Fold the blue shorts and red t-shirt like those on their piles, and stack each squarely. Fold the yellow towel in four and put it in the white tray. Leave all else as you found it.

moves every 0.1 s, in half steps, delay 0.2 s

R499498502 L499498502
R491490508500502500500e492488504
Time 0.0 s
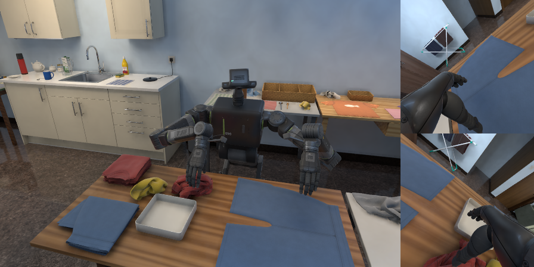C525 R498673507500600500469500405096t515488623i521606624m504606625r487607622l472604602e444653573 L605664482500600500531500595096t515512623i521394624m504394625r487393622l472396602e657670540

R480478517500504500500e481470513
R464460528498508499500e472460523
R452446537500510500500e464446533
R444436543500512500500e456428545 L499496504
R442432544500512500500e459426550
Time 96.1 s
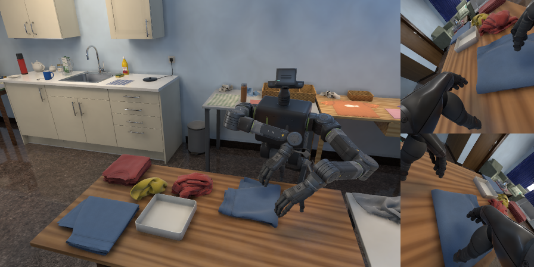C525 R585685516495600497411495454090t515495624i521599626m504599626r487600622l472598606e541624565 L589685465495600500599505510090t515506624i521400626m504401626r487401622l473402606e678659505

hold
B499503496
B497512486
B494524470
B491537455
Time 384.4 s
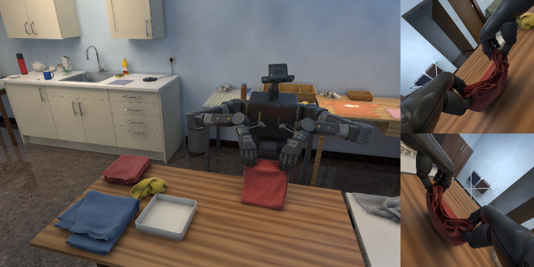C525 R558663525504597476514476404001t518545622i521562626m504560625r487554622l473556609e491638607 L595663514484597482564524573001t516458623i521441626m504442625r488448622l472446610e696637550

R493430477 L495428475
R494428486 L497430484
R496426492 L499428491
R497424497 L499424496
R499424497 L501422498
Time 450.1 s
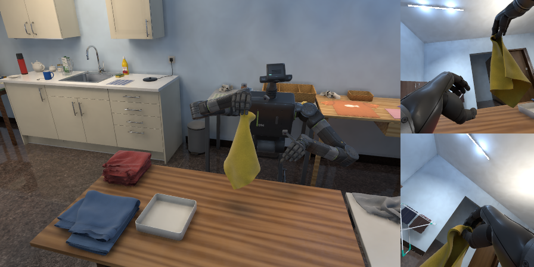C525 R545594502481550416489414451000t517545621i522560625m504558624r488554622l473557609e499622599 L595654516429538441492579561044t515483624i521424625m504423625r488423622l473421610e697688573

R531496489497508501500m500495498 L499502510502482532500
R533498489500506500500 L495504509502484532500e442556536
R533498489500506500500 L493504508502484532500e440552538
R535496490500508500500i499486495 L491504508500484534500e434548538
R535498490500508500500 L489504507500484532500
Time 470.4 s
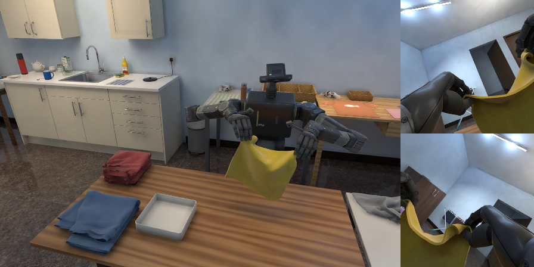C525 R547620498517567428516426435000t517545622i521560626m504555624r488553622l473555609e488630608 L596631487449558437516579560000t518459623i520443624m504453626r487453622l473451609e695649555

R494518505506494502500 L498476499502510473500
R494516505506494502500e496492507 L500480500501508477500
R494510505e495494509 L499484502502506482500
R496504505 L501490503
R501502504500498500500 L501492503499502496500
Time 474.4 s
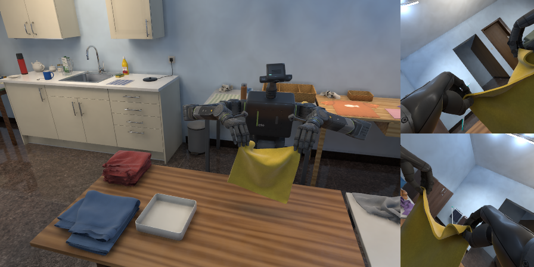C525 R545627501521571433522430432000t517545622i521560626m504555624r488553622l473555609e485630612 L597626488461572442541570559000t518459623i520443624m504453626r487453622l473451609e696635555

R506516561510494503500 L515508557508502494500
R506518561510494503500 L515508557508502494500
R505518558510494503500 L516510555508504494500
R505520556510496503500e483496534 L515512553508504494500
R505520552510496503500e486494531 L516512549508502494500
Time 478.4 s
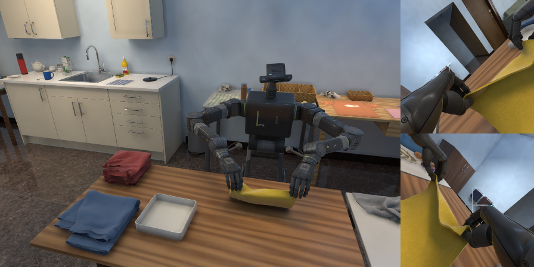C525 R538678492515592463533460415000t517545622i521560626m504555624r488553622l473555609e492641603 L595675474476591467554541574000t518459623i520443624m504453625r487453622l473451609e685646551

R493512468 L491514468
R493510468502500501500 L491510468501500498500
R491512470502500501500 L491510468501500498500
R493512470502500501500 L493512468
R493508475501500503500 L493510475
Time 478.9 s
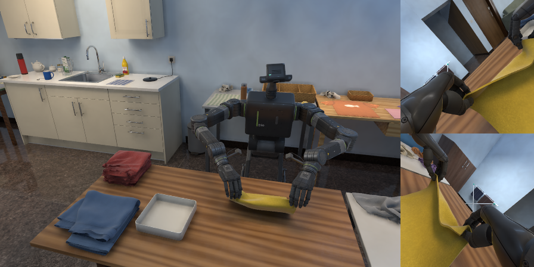C525 R536682483515592465534462414000t517545622i521560626m504555624r488553622l473555609e498645596 L592678465477592469555538574000t518459623i520443624m504453625r487453622l473451609e677647549

R495506482 L495506484501500498500e472496495
R499500491 L498500493
hold
hold
hold
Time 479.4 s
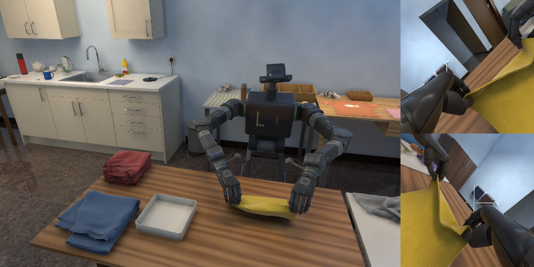C525 R535683479514593465534463414000t517545622i521560626m504555624r488553622l473555609e503647592 L591680461478593470556537574000t518459623i520443624m504453625r487453622l473451609e672646548

hold
R500498506 L501498509499498502500
R500498513498498499500 L502498520499496502500
R498500518498496499500 L503496530497492501500
R499500523496496499500 L502496539497492501500
R498502527496494499500 L503498543497490501500
R500502527496494499500 L503500543497492501500
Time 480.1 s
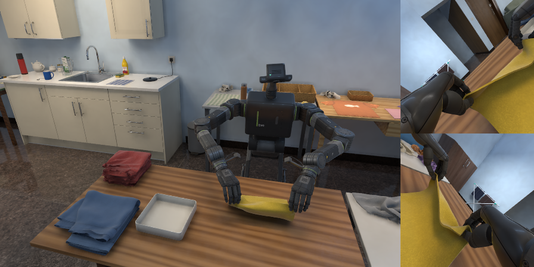C525 R535684481515592465536462415000t518545622i521560626m504555624r488553622l473555609e500647595 L591680465478592468552539576000t518459623i520443624m504453625r487453622l473451609e677647549

R500504527499496497500 L504502541497494501500
R500504525497498497500 L504504541497496501500
R500506527 L504506541497498501500
R502508528e481500519 L502508540497500501500e520508509
R501510530498500499500e481498519 L502510539497500501500e520508509
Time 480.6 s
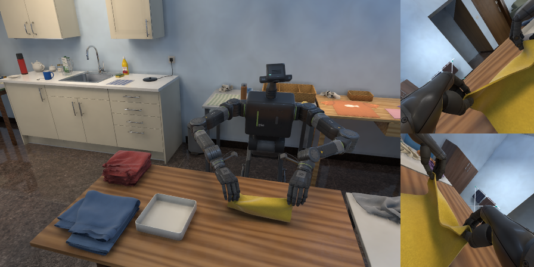C525 R534685487517591462538458417000t518545622i521560626m504555624r488553622l473555609e494649600 L592681474479591465547541578000t518459623i520443624m504453625r487453622l473451609e683651551

R501510530496500499500e481500519 L504514539497500501500
R501512530 L504514539
R502512528498500499500 L503514537497500501500
R504514527498498499500 L504518535497500501500
R504516527 L504522533
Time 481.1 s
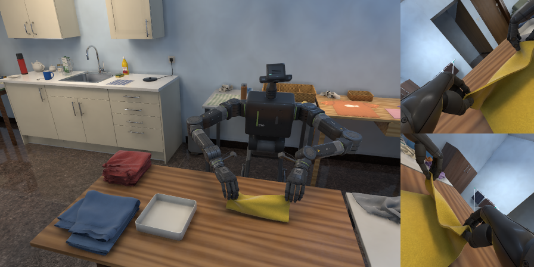C525 R535688494518590460537456418000t518545622i521560626m504555624r488553622l473555609e489649606 L593684484478590462547544577000t518459623i520443624m504453625r487453622l473451609e689654553

R502516526499500497500 L504522533499500502500
R502516528497500497500 L504522533497500501500
R504516527 L504524533497500501500
R502516526498500499500 L504522533
R503514522498500499500 L504518527499500502500
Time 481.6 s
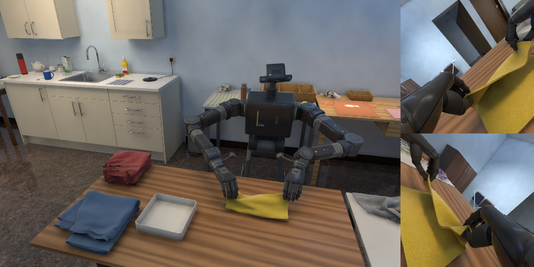C525 R535693500519589458537454419000t518545622i521560626m504555624r488553622l473555609e486651611 L594690492477589461546546576000t518459623i520443624m504453625r487453622l473451609e692659556

R503510518 L504514520499500502500
R503504509
L501500504
R501498503
hold
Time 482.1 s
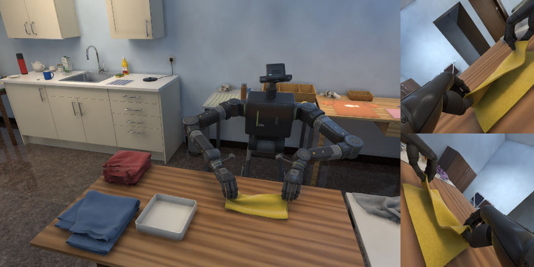C525 R535696503520588458537453420000t518545622i521560626m504555624r488553622l473555609e485652613 L595694496476588460546547576000t518459623i520443624m504453625r487453622l473451609e694662557

hold
R502498507498502499500 L501500504498502499500
R503502511498504499500e496500505 L502504507498504499500
R503506518500506500500 L503508511500506500500
R503506522500506500500 L502510513499506502500e507498504
R502508526498506499500 L500510513499508502500e509500505
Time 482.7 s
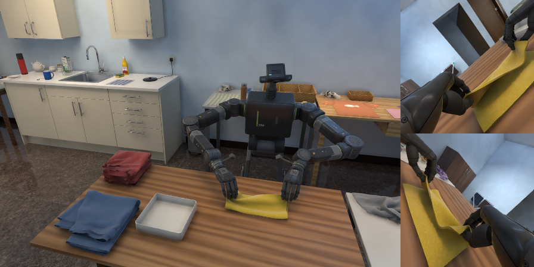C525 R536696504519588457536453419000t518545622i521560626m504555624r488553622l473555609e484653615 L595695497475588460547547575000t518459623i520443624m504453625r487453622l473451609e695663558

R503508524498508499500 L500510513497508501500e509504505
R503510524498508499500 L502512513498508499500
R503508522498506499500 L503512516497506501500
R503510522498504499500 L503512516
R504512520498502499500 L505514516
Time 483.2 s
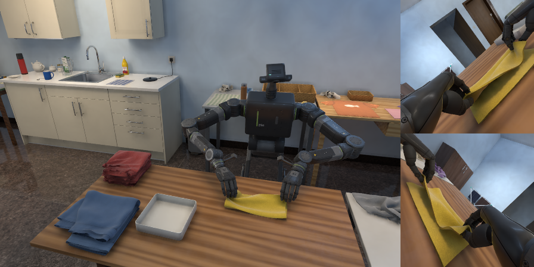C525 R536699510517587455530452418000t517545622i521560626m504555624r488553622l473555609e482661620 L595698500472588461551548571000t518459623i520443624m504453625r487453622l473451609e697664559

R503510516 L504510514497500501500
R503506509498500499500 L503508511
R505502506 L502504507
hold
hold
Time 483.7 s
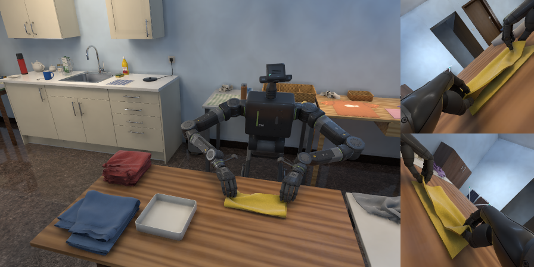C525 R536702513517587453529450418000t517545622i521560626m504555624r488553622l473555609e482664623 L595701503471587460551550570000t518459623i520443624m504453625r487453622l473451609e698666561

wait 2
R501496498t500515493i500486495r500501500 L498496499t500481492i500510497m501506497r500499500l500499500
R502494494t499505498i500491497m501500500r500504500l500503500 L497494497t499490496i500506498m500499498r500495500l499495500
R504492495t498491501i500500499m500506501r500509500l500507500 L495492494t498505500i501497500m500488500r500490500l499489500
R505494497t497489502i499500499m500505501r500507500 L497492497t497505501i501500501m500491500r500492500l500492500
R501494498t497482502i499506500m499510501r500509500l499510500 L501492498t497511502i500495501m501485501r500492499l500491500
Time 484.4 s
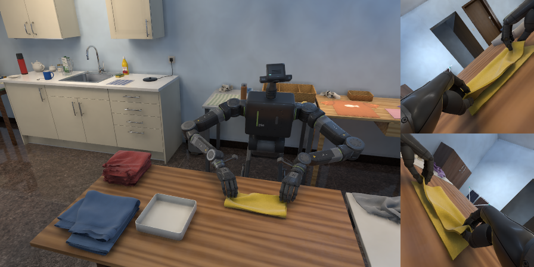C525 R537701512517587453529450418000t518544622i521560625m505556624r488556621l473557609e482664622 L595701502471587460551550570000t518459623i521442625m504450625r487448621l472446609e698666561

R496494499t498490502i500503501m500504501r500503500l500505500 Lt498507501i500497501m500493500r500494500
R492494504t500491501i500507501m500507501r500507500l500508500 L508494502t499509501i500493500m500491500r500490500l500493500
R489496507t500498500i500502500m500502500r500503500l500503500 L513496506t500501500i500499500m500500499r500496501l501497500
R486494510t500495500i500506500m500506500r500507500l500507500 L516494509t500505500i500495500m500496500r500493500l501493500
R486492512t500499500i500501500m500501500r500501500l500501500 L517494512t500501500i500499500m500499500r500498500l500497500
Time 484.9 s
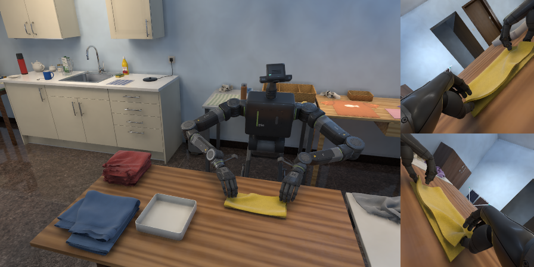C525 R536700513517587453529450418024t515527625i521566626m504567626r488566621l472568609e482663623 L596700502471587460552550570020t515470625i521436626m504435625r487436621l472435609e699666561

R483490514t500494500i500506500m500506500r500506500l500506500 L517490512t500507500i500493500m500493501r500493500l500492500
R483488515t500498500i500502500m500501500r500501500l500501500 L519488512t500501500i500499500m500499500r500499500l500499500
R483482514t500493500i500507500m500506500r500507500l500507500 L519482512t500506500i500494500m500494500r500494500l500494500
R484474512t500499500i500501500m500501500r500501500l500501500e490474512 L519474512t500501500i500499500m500499500r500499500l500499500
R486462510t500494500i500506500m500506500r500506500l500506500e489468509 L518462510t500507500i500494500m500494500r500494500l500494500
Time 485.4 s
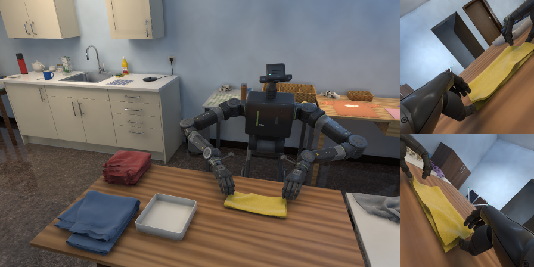C525 R531698515517587453529450418034t515522624i521571626m504571625r488572622l472574609e479660626 L600698505471587460551550570028t515475625i521432626m504431625r487431622l473429610e703664563

R489454509t500499500i500501500m500501500r500501500l500501500e489466507 L512454508t500501500i500499500m500499500r500499500l500499500
R491450508t500493500i500506500m500507500r500507500l500507500e492468506 L509450505t501506500i500494500m500494500r500494500l500494500
R494448505i500505500e494470505 L505448504t501508500i500492500m500492500r500492500l500492500
R499466504e497482501 L506466502r500493500
Re498492499
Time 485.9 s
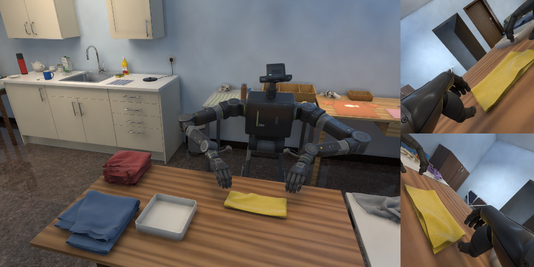C525 R529688517517587453529450418048t514515625i521578626m504579626r487579622l472582609e477652629 L603687506471587459551550570043t515482625i521424626m504424626r487423622l472421610e706658563

R502498501
L499498502
hold
hold
R509498499501494503500t501499500i500501500m500501500r500501500l500501500 L506492502
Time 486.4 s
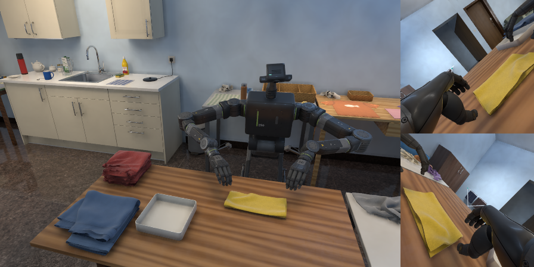C525 R528686517517587453529450418052t514514624i521580626m504580626r487581622l472583609e477651629 L603686506471587460551550570052t515487625i521420626m504419626r487420622l472417610e707657563

R517496493505488504500t501498500i500502500m500502500r500502500l500502500 L510486501503498499500m500501500
R530494486510480507500t500497500l500502500 L517478499
R535494482513476511500t500498500i500502500m500502500r500502500 L519472500505496497500
R540492481513472511500t500497500i500503500m500503500r500503500l501502500 L523470501505496497500
R541492482514472509500 L523468501506496495500t500499500i500501500l500501500
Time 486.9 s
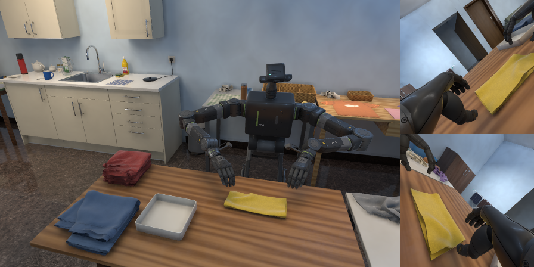C525 R533686515518590461541457420056t515511625i521582626m504582626r487583622l472585609e479646622 L606682506472588461551548571052t515487625i521420626m504420626r487420622l472417610e708654564

R541492482514470509500t500497500i500503500m500503500r500503500 L523468501506496495500e510470503
R541494482515470511500t500497500l500503500 L521468500506496495500e510470503
R541496482515472511500t500497500i500503500m500503500r500503500 L523470501505496497500e509474505
R541498482513472511500t500497500i500503500m500503500r500503500l500503499 L523470501505496497500r500501500
R541500482512472510500t500496500i500504500m500504500r500504500l500503499 L523470501505496497500
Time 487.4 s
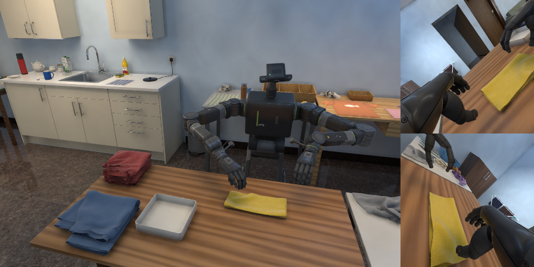C525 R543685510518596478563472428064t515507625i521586626m504586626r487586622l472589609e487645608 L611675506476590464550543575051t515486625i521421626m504420626r487420622l472418610e711648565

R541508484511470512500 L521472500503496497500
R538514485508470513500t500496500i500504500m500504500r500504500l499505498 L521474498503496497500
R538520487508470513500t500497500 L519476500505496497500
R536520486508470513500t500496500i500504500m500504500r500504500l500504499 L519476500505496497500
R538522485508470515500t500497500m500503500r500503500l500505498e571496449 L519476500505496497500
